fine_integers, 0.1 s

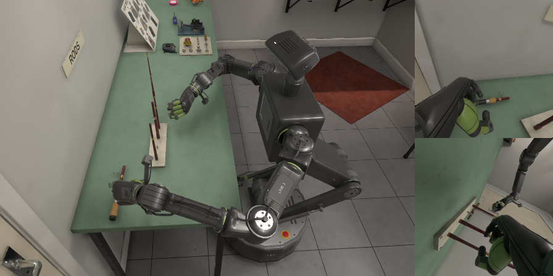R 500 -109 908, 96 11 -26, -11 99 0, 12, tips 17 28 106, 18 66 108, 6 44 74, -10 41 65, -22 39 59. L 614 263 934, 0 -70 -72, -100 0 0, 19, tips 17 -23 107, 17 -70 107, 6 -43 74, -10 -40 66, -21 -39 60. Base. Camera 408 835 1741, -6 -68 -73, -100 8 1
50011,-10916,90830,-1061,18355,797,1169,1746,2804,10634,1770,6570,10765,633,4376,7408,-1000,4082,6477,-2158,3935,5923,61431,26346,93395,17717,-17644,7210,1872,1668,-2317,10656,1684,-7044,10744,626,-4334,7446,-996,-4019,6600,-2146,-3891,5966,0,0,0

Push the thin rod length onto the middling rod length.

52551,-10649,88632,-671,18294,476,1167,1727,2742,10719,1792,6596,10769,633,4383,7425,-1001,3982,6577,-2125,3936,5864,61426,26352,93404,17714,-17639,7216,1870,1661,-2364,10619,1666,-7056,10748,627,-4334,7405,-1005,-3995,6603,-2112,-3892,5998,10,-5,-1
